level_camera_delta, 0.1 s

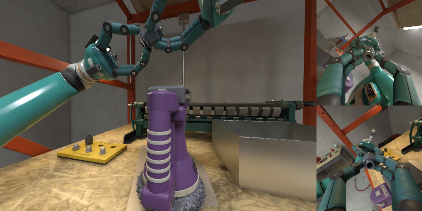R -2 -143 220, -87 30 40, 49 40 77, 20, tips 0 -19 145, 12 21 146, -12 16 146. L -42 -134 237, 89 -27 -35, -43 -72 -54, 29, tips 0 24 146, 12 -23 146, -12 -23 146. Base. Camera 1105, 0 1 100, 100 0 0

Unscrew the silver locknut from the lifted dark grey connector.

R500500500500500500485t500516494i500483494m500493498 L502500500500500500492t500495500i500504500m500504500 B500500500
